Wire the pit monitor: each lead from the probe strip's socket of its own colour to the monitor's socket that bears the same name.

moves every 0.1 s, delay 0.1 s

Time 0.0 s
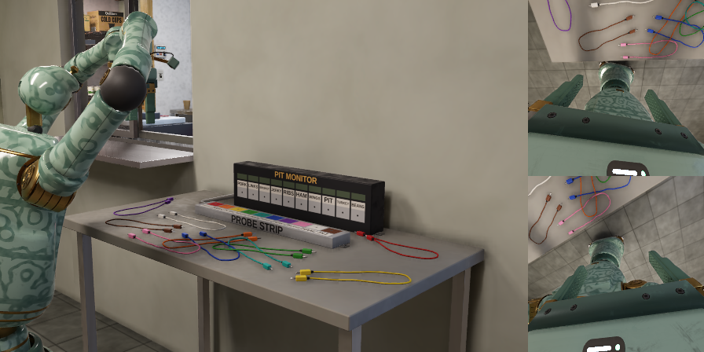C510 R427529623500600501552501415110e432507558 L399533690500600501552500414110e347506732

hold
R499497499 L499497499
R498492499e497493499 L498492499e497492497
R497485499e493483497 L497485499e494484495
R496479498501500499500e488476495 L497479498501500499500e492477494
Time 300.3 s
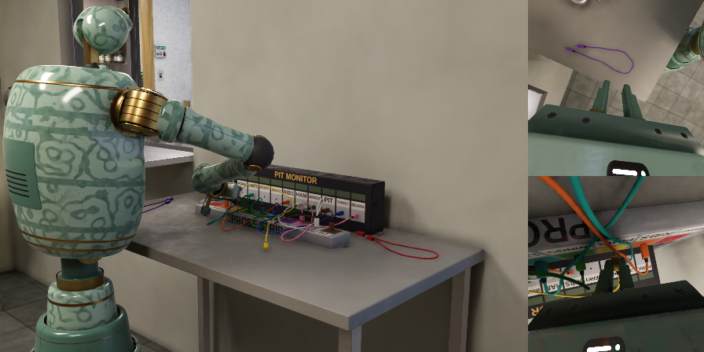C510 R483606738543549576413500549011e499552641 L377557773526595485448500414023e296522758

R499505499499500501500
R499504499
hold
hold
R499507498
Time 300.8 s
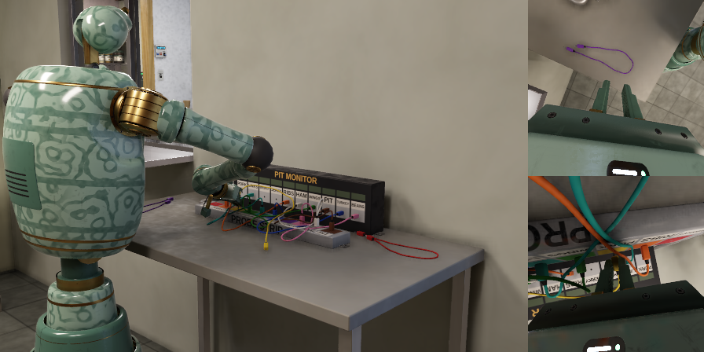C510 R483607738543549576413500549011e498553641 L377557773526595485448500414023e296522758

R499511498498500501500e499500503
R499515498497500502500
R499519499
R499521498
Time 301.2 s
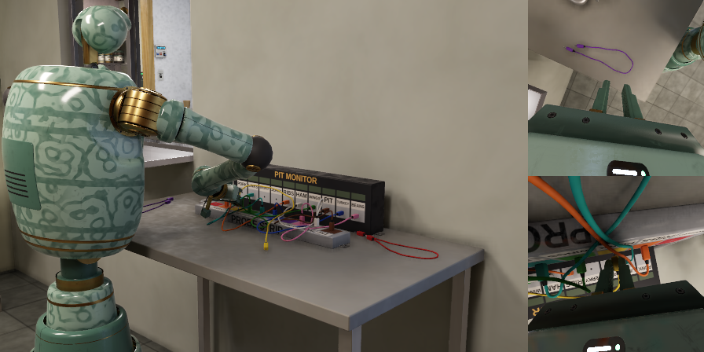C510 R483607738544547577413500549011e498553642 L376557772526595485448501414023e296522758

R499522498495499503500
hold
hold
hold
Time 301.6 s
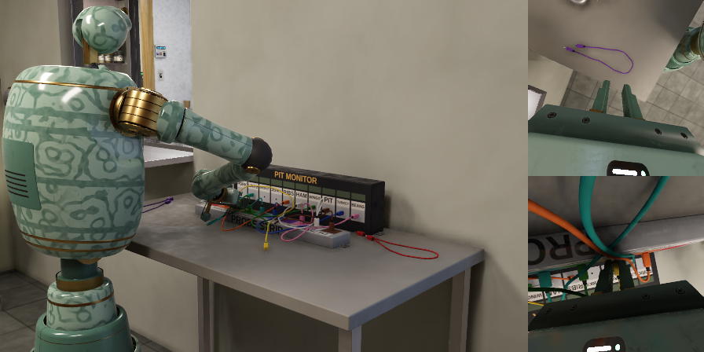C510 R483610738543549576413500549011e498554642 L377557772526595485448500414023e296522758

hold
hold
R500514500496500503500
R500518500
R500520500
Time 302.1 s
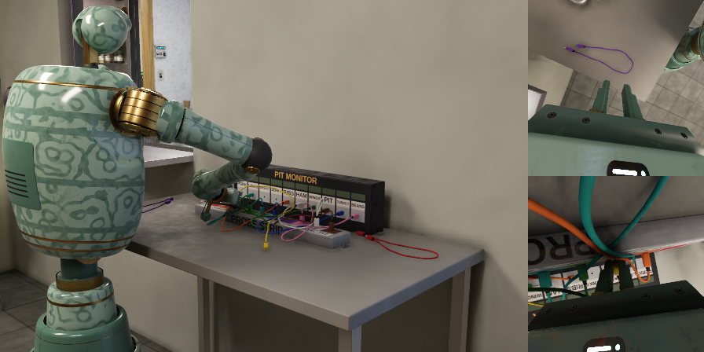C510 R483610738543549576413500549011e498554642 L377557772526595485448501414023e296522758

R500522500495500503500
R500523500
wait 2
R500524500
R500525500
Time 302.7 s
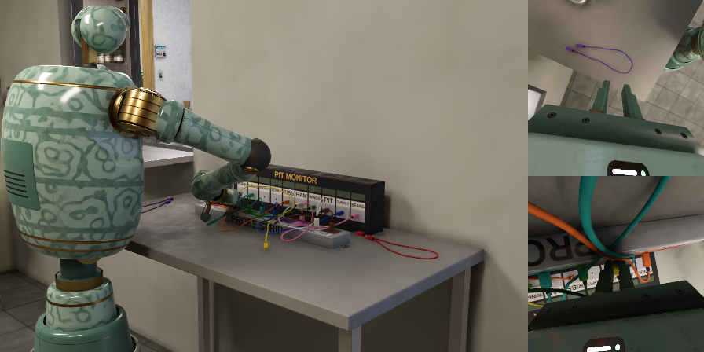C510 R483610738543547577413500549011e498555642 L376557772526595485448501414023e296522758

hold
R500526500493500504500
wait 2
R500513500496500502500
R499502500499500501510
R499500500500500500507
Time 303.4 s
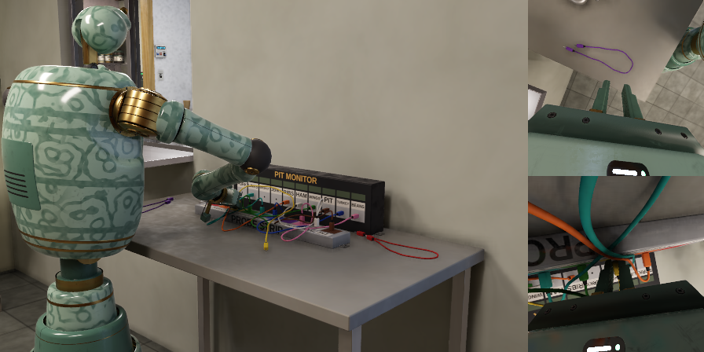C510 R483610738543547577413500549011e498555642 L377557773526595485448500414023e296522758

R499500500
hold
R500499500499499501500
R500494500
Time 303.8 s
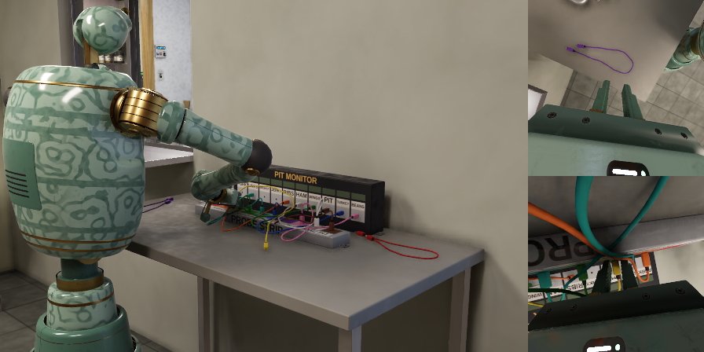C510 R482610738543547577413500549018e498555641 L377557773526595485448500414023e296522758

R500488500499500501500
R500482500498500501500
R501480501
R500487501499500500500
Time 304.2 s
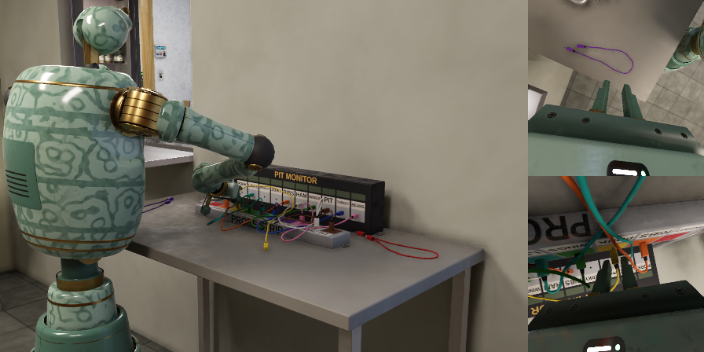C510 R483604738542549576412500548018e499552641 L377557773526595485448500414023e296522758

R500496500
hold
R500500499500500500491
hold
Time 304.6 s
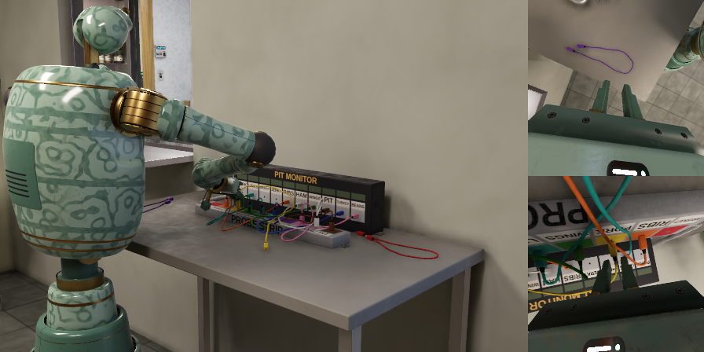C510 R483602738542550576413500548018e500550641 L377557773526595485448500414023e296522758

R500500500
hold
R500501500
R500505499
R499509499499500501500
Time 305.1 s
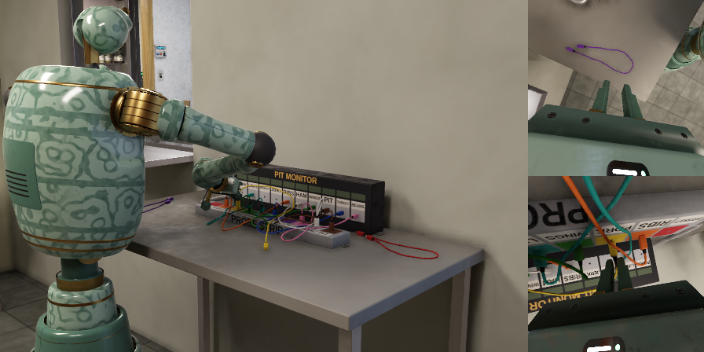C510 R483602738542550576413500548008e500550641 L377557773526595485448500414023e296522758

R499511499
R499515499498500502500
R500516499497500502500
R500517499
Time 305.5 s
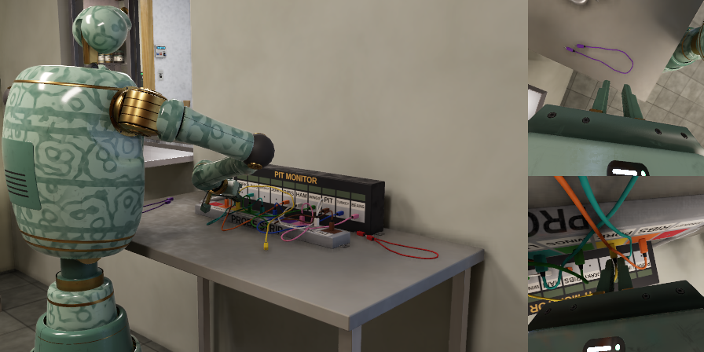C510 R483604738542549576413500548008e499551641 L377557772526595485448501414023e296522758

hold
hold
hold
R499512498496500503492e500497504
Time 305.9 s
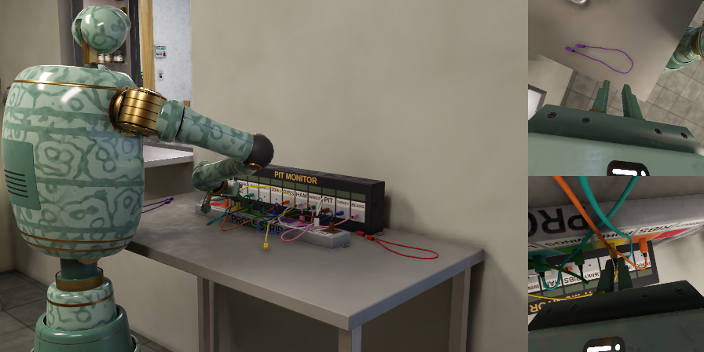C510 R483604738542548577413500549008e499551641 L376557772526595485448501414023e296522758

R499507499
R499504499
R499501500497500502518
R499500500
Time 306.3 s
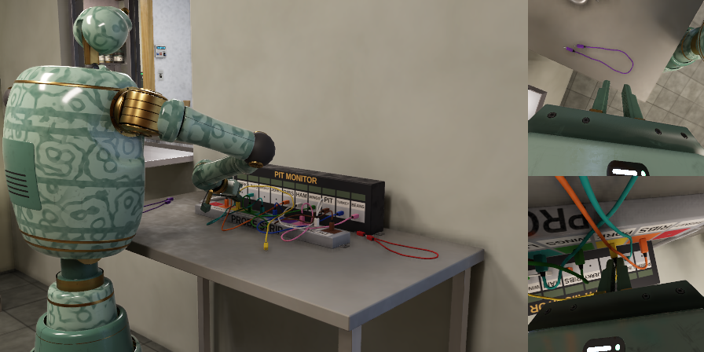C510 R483603738542550576413500549005e500550642 L377557773526595485448500414023e296523758

hold
hold
R499499499
R497495495
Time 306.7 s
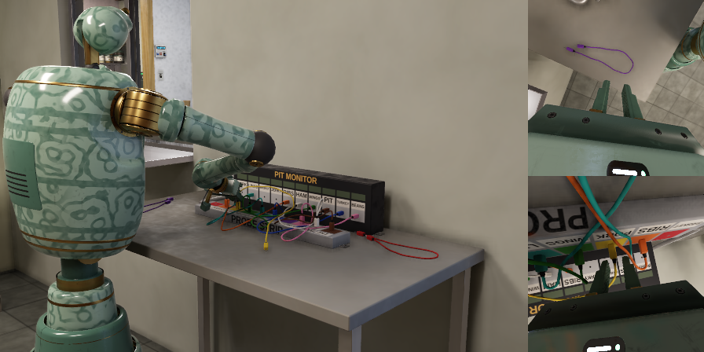C510 R483604738541552575413500549023e500549642 L377557773526595485448500414023e296523758

R494490489500500501500
R490483481500502504500
R486477475500504508500
R486475474501506512500
